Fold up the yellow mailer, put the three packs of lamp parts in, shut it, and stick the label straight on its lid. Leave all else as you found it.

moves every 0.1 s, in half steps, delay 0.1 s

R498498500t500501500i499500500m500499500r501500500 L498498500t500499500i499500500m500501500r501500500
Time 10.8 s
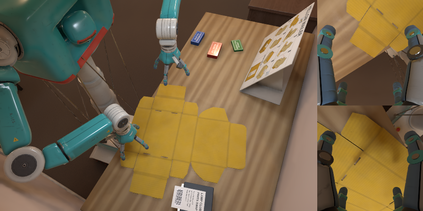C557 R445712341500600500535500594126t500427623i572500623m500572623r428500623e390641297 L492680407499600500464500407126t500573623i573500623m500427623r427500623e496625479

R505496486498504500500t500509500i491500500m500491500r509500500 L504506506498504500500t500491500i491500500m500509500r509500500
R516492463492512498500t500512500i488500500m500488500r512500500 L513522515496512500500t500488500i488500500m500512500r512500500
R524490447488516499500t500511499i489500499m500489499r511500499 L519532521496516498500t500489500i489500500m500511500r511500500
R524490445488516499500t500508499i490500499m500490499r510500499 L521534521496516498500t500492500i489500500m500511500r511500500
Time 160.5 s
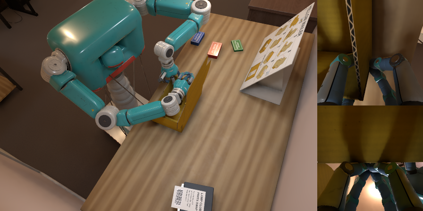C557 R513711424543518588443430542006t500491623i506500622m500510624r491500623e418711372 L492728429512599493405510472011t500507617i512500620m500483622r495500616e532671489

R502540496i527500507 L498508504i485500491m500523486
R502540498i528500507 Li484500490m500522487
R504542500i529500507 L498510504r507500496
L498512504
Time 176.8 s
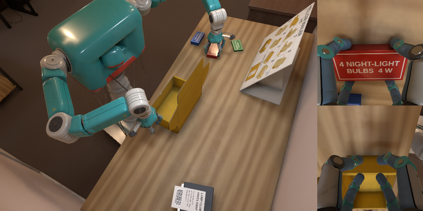C557 R469703356507599512478489597034t500476623i523500623m500523623r476500623e395668338 L553732486500600500537500407083t500549623i547500623m500453623r455500623e527660552

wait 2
L496446498
L490398488500498500500
R498496500 L468396461500478500500
L443424434500458500500e516484461
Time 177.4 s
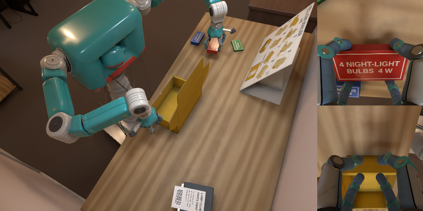C557 R468703356507599512478489597034t500476623i523500623m500523623r476500623e395668338 L551718484501600500540500408083t500549623i546500623m500453623r455500623e526656552

L430454415500448500500
L422472407498446500500
L420480405498446500500
L420480405500446500500
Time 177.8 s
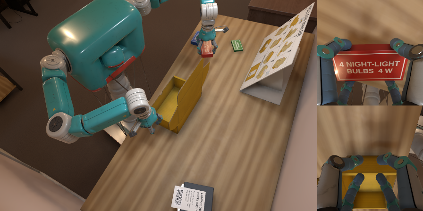C557 R469703356507599512478489597034t500476623i523500623m500523623r476500623e395668338 L536710465500600500571500429083t500549623i546500623m500453623r455500623e531655540

L420480405500446502500
L422482405498446502500e510498394
L422482405498444500500e501494390
L422482401498444500500e491492384
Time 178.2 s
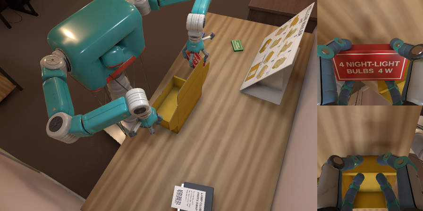C557 R469703356507599512478490597034t500476623i523500623m500523623r476500623e395668338 L519706444500600500593500463083t500549623i546500623m500453623r455500623e536657518

L428488399498446500500
L434492395498446500500
L441496392500446500500
L443498388500450500500
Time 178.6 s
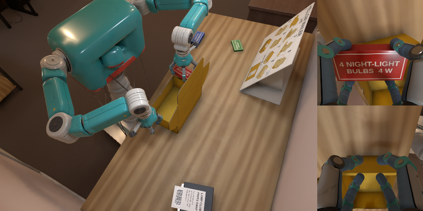C557 R469703356507599512478490597034t500476623i523500623m500523623r476500623e395668338 L504704421500600500600500503083t500549623i546500623m500453623r455500623e532655492

L447500388498468500500
L449502388
L449502388
L452502394
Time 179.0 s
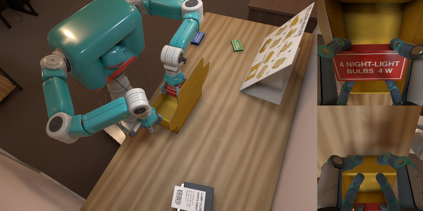C557 R469703356507599512478490597034t500476623i523500623m500523623r476500623e395668338 L493705396500600501598500522083t500549623i546500623m500453623r455500623e520655467

L469500437
L489498480
hold
hold
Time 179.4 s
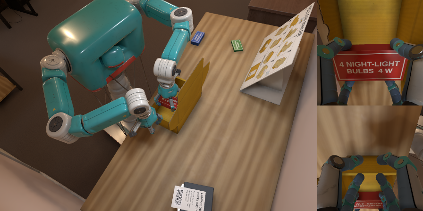C557 R469703356507599512478490597034t500476623i523500623m500523623r476500623e395668338 L488706385500600500598500522083t500549623i546500623m500453623r455500623e507656455

L500526500
L500554500
L498566502
L498564500
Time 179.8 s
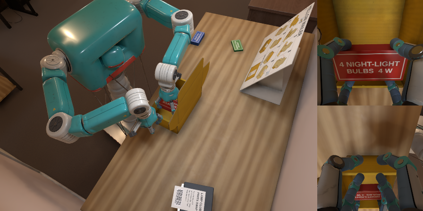C557 R469703356507599512478489597034t500476623i523500623m500523623r476500623e395668338 L488714385500600500598500522083t500549623i546500623m500453623r455500623e508659455

L498566502
L498564502
L498550502
L500532502
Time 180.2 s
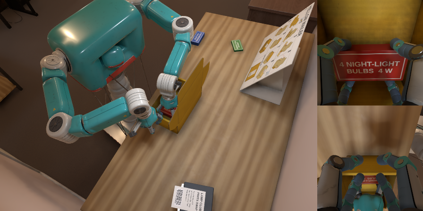C557 R469703356507599512478489597034t500476623i523500623m500523623r476500623e395668338 L488728385500600500598500522083t500549623i546500623m500453623r455500623e508667454

L498514502
L498504500
hold
hold
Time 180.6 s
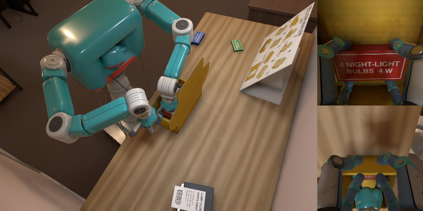C557 R469703356507599512478489597034t500476623i523500623m500523623r476500623e395668338 L488731385500600500598500521082t500549623i547500623m500453623r455500623e508670454

Lt500494500i490500500m501510500r510500499
Lt500498500i497500500m500503500r503500500
Lt500501500i501500500m500499500r499500500
Lt500502500i502500500m500498500r498500500
Lt500503500i503500500m500497500r497500500
Lt500504500i504500500m500496500r496500500
Lt500509500i510500500m500490500r488500500
Lt500506500i508500500m500492500r490500500
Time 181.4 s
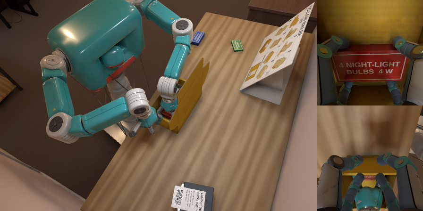C557 R469703356507599512478489597034t500476623i523500623m500523623r476500623e395668338 L488732385500600500598500522092t500554623i551500623m500449623r450500623e508670454

Lt500503500i505500500m500495500r494500500
Lm500499500
Lt500499500
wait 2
L500492502
L500484502
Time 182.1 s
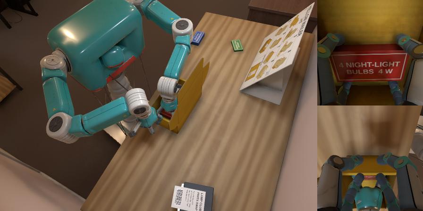C557 R469703356507599512478489597034t500476623i523500623m500523623r476500623e395668338 L488732385500600500598500522102t500557623i558500623m500442623r443500623e508670454

L498462500
L498436502t500497500i497500500m500503500r503500500
L500410506t500496501i494500501m500506501r505500501
L507394516t500498500i498500500m500502500r502500500
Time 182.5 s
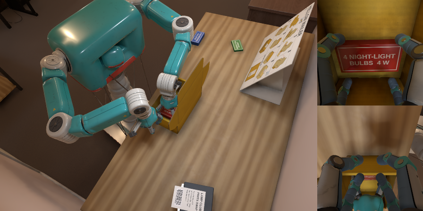C557 R469703356507599512478489597034t500476623i523500623m500523623r476500623e395668338 L488724385500600500598500522101t500557623i557500623m500443623r443500623e508666455

L520412549t500498500i495500500m500504500r504500500
L536444585t500501499i501500499m500499499r499500499
L544474604t500498500i495500500m500505500r504500500
L547490608502502500500t500501500i502500500m500498500r498500500
